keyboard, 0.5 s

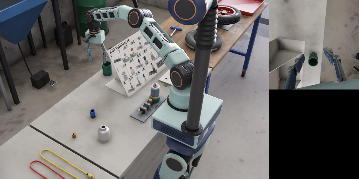R -231 1052 1593, 1 100 -1, -96 1 29, 81. Base. Camera 2029, -1 63 78, 100 1 0

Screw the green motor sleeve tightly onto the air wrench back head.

> d39 f31 w54
